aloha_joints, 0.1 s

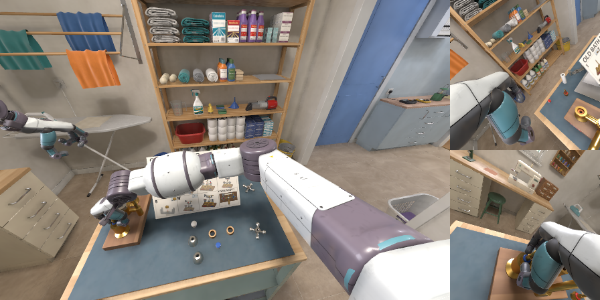R joints 84 2 -98 91 57 -49 30, 517 360 107, 0 0 -100, 36 93 0, 10, tips 24 35 133, 26 78 135, 8 55 92. L joints 66 66 -41 88 82 -72 -9, 722 502 341, -1 0 -100, -92 40 0, 24, tips 24 -28 133, 25 -89 135, 9 -54 92. Torso joints 562. Base. Camera 123 -16 708, 79 -15 -59, -18 -98 0
[1.160, 1.150, -0.717, 1.536, 1.431, -1.257, -0.158, 0.20, 0.024, -0.028, 0.133, 0.025, -0.089, 0.135, 0.009, -0.054, 0.092, 1.461, 0.036, -1.707, 1.595, 1.000, -0.851, 0.531, 0.09, 0.024, 0.035, 0.133, 0.026, 0.078, 0.135, 0.008, 0.055, 0.092, 0.562, 0.000, 0.000, 0.000]

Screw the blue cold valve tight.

[1.159, 1.150, -0.718, 1.535, 1.431, -1.257, -0.158, 0.20, 0.024, -0.028, 0.133, 0.025, -0.089, 0.135, 0.009, -0.054, 0.092, 1.368, 0.014, -1.638, 1.654, 0.696, -1.123, 0.981, 0.00, 0.025, 0.047, 0.128, 0.028, 0.066, 0.130, 0.009, 0.054, 0.089, 0.562, 0.000, 0.000, 0.000]
